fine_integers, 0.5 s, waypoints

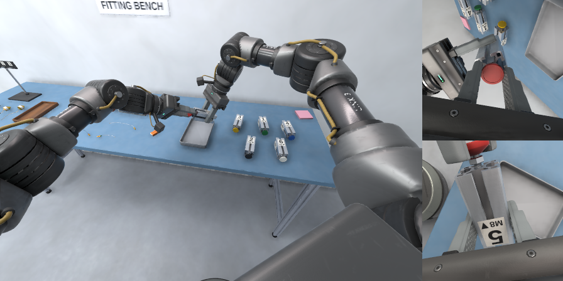R 661 -268 980, 8 44 -89, 100 1 9, 40. L 655 -199 1023, 6 -87 -50, 63 42 -65, 29. Camera 125 -36 1397, 65 -31 -69, -43 -90 0
66057,-26845,97956,-19649,-20351,-5585,3989,65513,-19876,102309,7810,23030,-13004,2881

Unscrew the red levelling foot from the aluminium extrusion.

65969,-26855,98002,-19504,-20431,-5587,34,65539,-19900,102341,-8604,28059,-16502,2276
